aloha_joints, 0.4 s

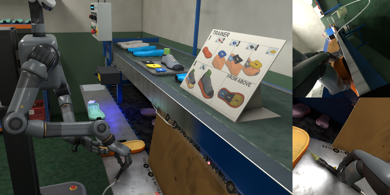R joints -32 26 -9 115 -6 -51 53, 376 -375 29, 2 6 -100, 86 -52 -1, 0, tips 17 41 121, 24 56 123, 6 59 125, -13 55 121. L joints 13 6 -89 62 -101 -51 52, 325 -193 33, 98 -7 -16, 5 99 -11, 83, tips 21 -16 124, 29 -104 124, 6 -127 120, -20 -124 114. Torso joints 657. Base. Camera 121 -1433 751, 31 89 -33, 95 -32 2
[0.222, 0.111, -1.558, 1.085, -1.768, -0.882, 0.908, 0.86, 0.021, -0.016, 0.124, 0.029, -0.104, 0.124, 0.006, -0.127, 0.120, -0.020, -0.124, 0.114, -0.550, 0.452, -0.153, 2.004, -0.100, -0.892, 0.918, 0.00, 0.017, 0.041, 0.121, 0.024, 0.056, 0.123, 0.006, 0.059, 0.125, -0.013, 0.055, 0.121, 0.657, 0.000, 0.000, 0.000]

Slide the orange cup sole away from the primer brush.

[0.224, 0.108, -1.556, 1.083, -1.765, -0.878, 0.906, 0.71, 0.026, -0.049, 0.115, 0.026, -0.077, 0.128, 0.006, -0.127, 0.120, -0.020, -0.124, 0.114, -0.542, 0.448, -0.160, 1.970, -0.101, -0.878, 0.917, 0.00, 0.017, 0.040, 0.122, 0.024, 0.057, 0.123, 0.006, 0.056, 0.124, -0.013, 0.055, 0.121, 0.656, 0.000, 0.000, 0.000]
